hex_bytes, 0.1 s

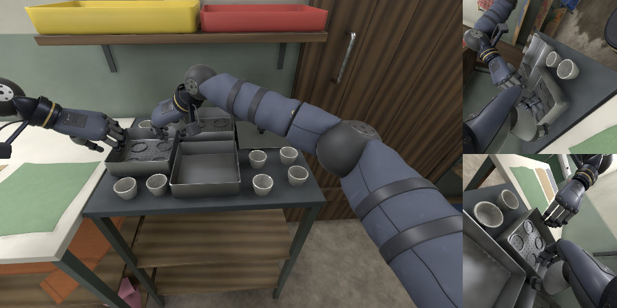R -172 347 498, -3 91 42, -100 0 -6, 30, tips 15 24 124, 21 69 126, 4 69 126, -12 70 122, -28 72 109. L -334 347 437, -3 91 42, -100 0 -6, 31, tips 15 -24 124, 21 -70 125, 4 -69 125, -12 -70 122, -28 -72 109. Base. Head 0 40. Camera 419, 0 64 77, 100 0 0

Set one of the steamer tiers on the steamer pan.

7FD7FA858800800800B228008008008008008008008008008008008008008008008077FE857800800800B3D800800800800800800800800800800800800800800800800800800800800
